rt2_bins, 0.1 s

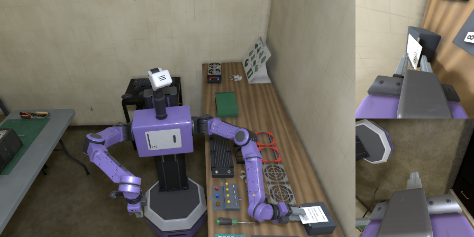R 578 -112 984, 0 0 -100, 100 -1 0, 0. L 595 600 886, 0 94 -34, 0 -34 -94, 34. Base. Camera 1177 101 1964, -78 -1 -62, 5 100 -8

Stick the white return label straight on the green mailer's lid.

0 128 128 128 128 128 128 254 128 128 128 128 128 128 163 128 128 128
